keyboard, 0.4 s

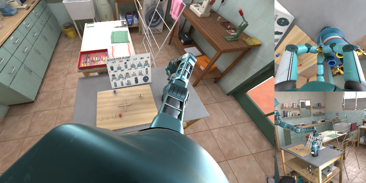R 261 635 537, 0 100 0, 48 0 -88, 12, tips 0 -14 136, 14 8 136, -12 7 135. Base. Head 34 57. Camera 899, 0 84 54, 100 0 0

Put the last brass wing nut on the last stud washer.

> f2 x12 middle 0 0 1
